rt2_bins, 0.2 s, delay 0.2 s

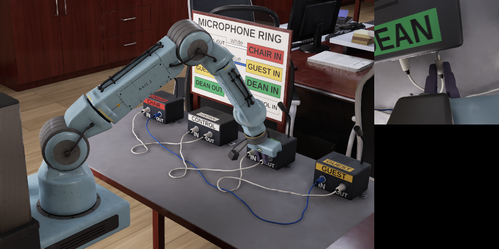R 653 -184 44, 40 0 -92, -1 -100 -1, 12. Base. Camera -639 -1116 814, 66 64 -39, 70 -71 1

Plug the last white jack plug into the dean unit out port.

0 132 127 128 128 128 128 254 128 128 128
